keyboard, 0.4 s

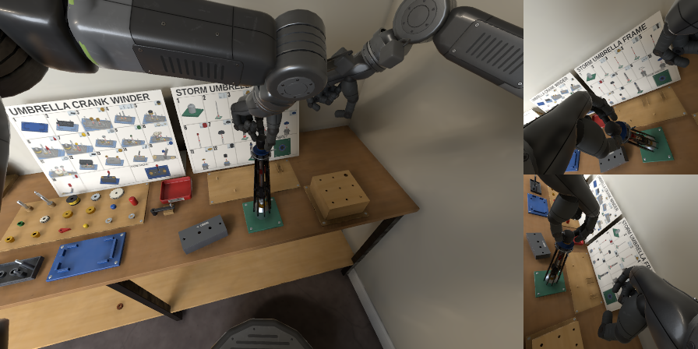R 151 276 436, 0 100 0, -85 0 52, 20, tips 17 22 107, 17 72 108, 7 44 74, -10 40 66, -22 39 60. L 1 288 358, 1 100 0, 49 0 -87, 25, tips 15 -27 124, 24 -67 125, 6 -68 125, -10 -40 66, -21 -39 60. Base. Head 1 44. Camera 593, 0 74 67, 100 0 0

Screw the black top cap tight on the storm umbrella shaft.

R> a1 L> a1 q5 x21 thumb 0 -1 0 index 0 3 0 middle 0 3 0
